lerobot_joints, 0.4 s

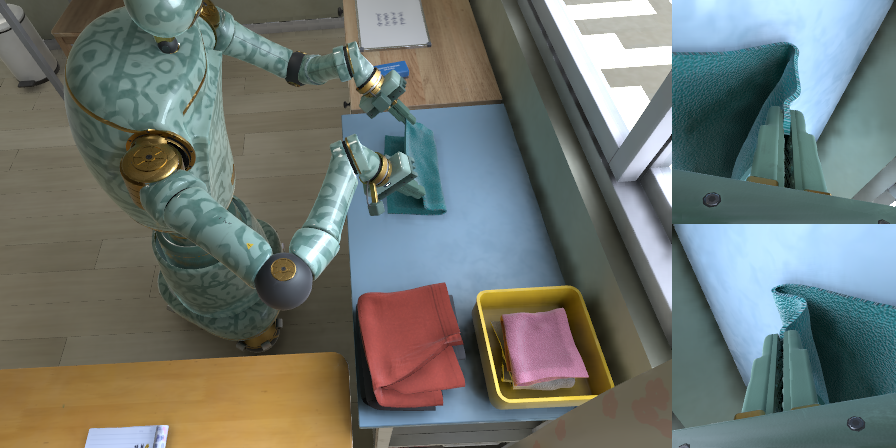R joints 96 46 -88 118 64 -85 11, 616 -166 874, 70 8 -71, -71 -1 -71, 3. L joints 58 15 -41 110 54 -105 -12, 623 52 878, 68 -28 -67, 70 1 71, 3. Torso joints 192. Base. Camera 464 -781 1695, -3 55 -83, 100 -3 -6
{"right_j1.pos": 95.9, "right_j2.pos": 46.2, "right_j3.pos": -87.8, "right_j4.pos": 117.5, "right_j5.pos": 64.1, "right_j6.pos": -84.8, "right_j7.pos": 11.2, "right_grip.pos": 2, "left_j1.pos": 58.0, "left_j2.pos": 15.0, "left_j3.pos": -40.6, "left_j4.pos": 110.3, "left_j5.pos": 54.3, "left_j6.pos": -105.3, "left_j7.pos": -12.1, "left_grip.pos": 3, "t1.pos": 192.4, "forward.pos": 0.0, "left.pos": 0.0, "turn_left.pos": 0.0}

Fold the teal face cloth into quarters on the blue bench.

{"right_j1.pos": 91.5, "right_j2.pos": 47.9, "right_j3.pos": -89.3, "right_j4.pos": 122.4, "right_j5.pos": 55.8, "right_j6.pos": -85.1, "right_j7.pos": 15.6, "right_grip.pos": 2, "left_j1.pos": 52.8, "left_j2.pos": 17.4, "left_j3.pos": -42.7, "left_j4.pos": 114.7, "left_j5.pos": 48.0, "left_j6.pos": -101.0, "left_j7.pos": -12.3, "left_grip.pos": 1, "t1.pos": 192.4, "forward.pos": 0.1, "left.pos": 0.0, "turn_left.pos": 0.0}
